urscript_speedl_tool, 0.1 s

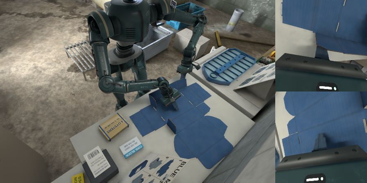R 276 784 527, 54 80 -26, -78 37 -50, 0. L 348 773 750, -3 94 -35, -83 -22 -51, 0. Base. Camera 802, 3 77 64, 100 -4 0

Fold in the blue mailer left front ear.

speedl(in_tool([0.000, 0.000, 0.000, 0.00, 0.00, 0.00]), a=5) # right
rq_move(254) # right
speedl(in_tool([0.107, 0.015, -0.003, -0.17, -0.06, -0.06]), a=5) # left
rq_move(255) # left
set_base([0.000, 0.000, 0.00])
